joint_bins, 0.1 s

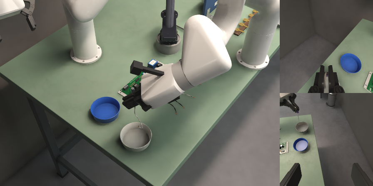R joints -60 -47 4 148 48 85 -107, 342 -432 328, 57 42 -71, 65 -76 7, 89. L joints 38 11 0 121 85 38 -116, 470 -100 202, 6 -82 -57, -100 -7 0, 7. Camera 1063 -24 897, -67 -6 -74, -7 100 -2

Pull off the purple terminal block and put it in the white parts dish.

128 128 128 128 128 128 128 255 128 128 128 128 128 128 128 1
